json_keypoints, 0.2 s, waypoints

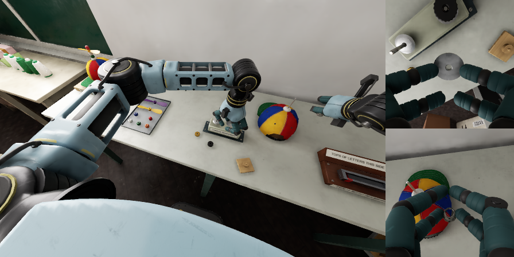R 577 -335 209, 75 -14 -64, -19 -98 0, 1, tips 19 -10 129, 19 7 128, -19 15 131, -19 -16 131. L 454 -20 126, -1 -1 -100, -61 -80 1, 21, tips 19 18 109, 19 -20 110, -19 -13 106, -19 13 106. Base. Head 17 54. Camera 123 20 542, 56 17 -81, 30 -96 0
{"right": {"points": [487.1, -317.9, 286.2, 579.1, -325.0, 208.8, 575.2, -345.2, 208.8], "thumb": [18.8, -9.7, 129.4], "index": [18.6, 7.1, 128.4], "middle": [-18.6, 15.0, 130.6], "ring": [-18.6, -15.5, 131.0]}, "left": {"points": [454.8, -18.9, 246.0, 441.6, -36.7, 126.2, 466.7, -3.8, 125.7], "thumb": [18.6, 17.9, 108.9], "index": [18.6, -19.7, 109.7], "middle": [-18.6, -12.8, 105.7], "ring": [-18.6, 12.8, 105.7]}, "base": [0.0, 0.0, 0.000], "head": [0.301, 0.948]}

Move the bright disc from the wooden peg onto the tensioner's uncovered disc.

{"right": {"points": [487.1, -317.8, 286.1, 579.1, -324.9, 208.8, 575.2, -345.4, 208.8], "thumb": [18.9, -9.6, 129.5], "index": [18.6, 7.0, 128.5], "middle": [-18.6, 7.0, 127.9], "ring": [-18.6, -7.0, 128.2]}, "left": {"points": [492.7, 21.9, 247.1, 484.2, 10.1, 127.3, 500.2, 31.4, 127.0], "thumb": [18.6, 12.5, 106.0], "index": [18.6, -11.3, 105.0], "middle": [-18.6, -13.1, 105.8], "ring": [-18.6, 13.1, 105.8]}, "base": [0.0, 0.1, 0.000], "head": [0.299, 0.945]}
